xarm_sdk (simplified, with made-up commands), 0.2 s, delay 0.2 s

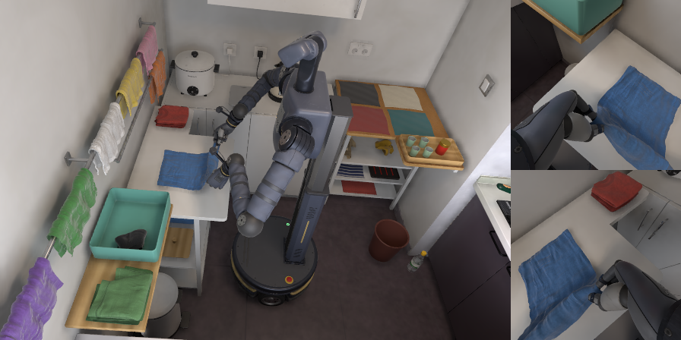R 392 -132 96, 19 70 -69, 54 -66 -53, 0, tips 15 41 125, 17 53 126, 6 45 63, -10 43 56, -22 42 51. L 389 69 96, 21 -69 -69, -51 -68 53, 0, tips 15 -38 125, 17 -51 126, 6 -45 63, -10 -43 56, -22 -42 51. Base. Camera 257 1202 1370, -4 -69 -73, -99 -4 9
right.set_servo_cartesian([392.3, -131.7, 95.7, -142.7, -29.9, 18.3])
right.set_gripper_position(0)
right.move_thumb(15.0, 40.8, 124.8)
right.move_index(17.3, 52.9, 126.1)
right.move_middle(6.3, 44.7, 62.8)
right.move_ring(-10.0, 43.1, 55.8)
right.move_little(-21.9, 41.6, 50.8)
left.set_servo_cartesian([388.8, 68.7, 95.5, 142.6, -29.9, -16.3])
left.set_gripper_position(0)
left.move_thumb(14.9, -37.8, 125.5)
left.move_index(17.2, -51.1, 125.6)
left.move_middle(6.3, -44.9, 62.8)
left.move_ring(-10.0, -43.0, 55.9)
left.move_little(-21.9, -41.9, 51.2)
base.move(0.0, 0.0, 0.0)

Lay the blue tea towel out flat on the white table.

right.set_servo_cartesian([361.9, -131.9, 62.0, -142.9, -29.8, 18.3])
right.move_thumb(16.9, 63.2, 115.4)
right.move_index(20.4, 29.8, 115.7)
right.move_middle(6.3, 44.3, 63.2)
right.move_ring(-10.4, 42.6, 55.9)
right.move_little(-21.2, 40.8, 51.4)
left.set_servo_cartesian([358.5, 68.0, 61.3, 142.9, -30.1, -16.4])
left.move_thumb(17.2, -63.6, 114.8)
left.move_index(21.3, -27.4, 114.7)
left.move_middle(6.3, -44.1, 63.4)
left.move_ring(-10.4, -42.7, 55.9)
left.move_little(-21.3, -41.2, 51.4)
base.move(-0.5, 0.0, 0.0)
